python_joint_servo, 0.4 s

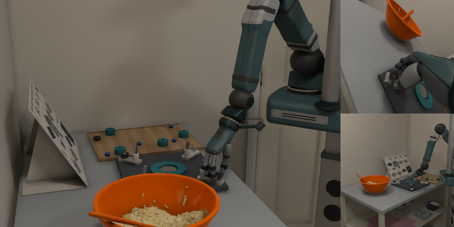R joints -72 35 131 -23 0, 193 444 49, 0 0 -100, 32 95 0, 24, tips 14 28 124, 24 66 125, 6 66 125. Torso joints 712. Base. Camera -313 1590 606, 48 -83 -28, -86 -50 0
arm.servo_j([-1.248, 0.614, 2.281, -0.403, -0.001])
arm.gripper.move(0.024)
arm.move_thumb(0.014, 0.028, 0.124)
arm.move_index(0.024, 0.066, 0.125)
arm.move_middle(0.006, 0.066, 0.125)
torso.move(0.712)
base.move(0.000, 0.000, 0.000)

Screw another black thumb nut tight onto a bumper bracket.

arm.servo_j([-1.248, 0.614, 2.280, -0.402, 0.000])
arm.gripper.move(0.029)
arm.move_thumb(0.015, 0.025, 0.124)
arm.move_index(0.024, 0.070, 0.125)
arm.move_middle(0.006, 0.069, 0.125)
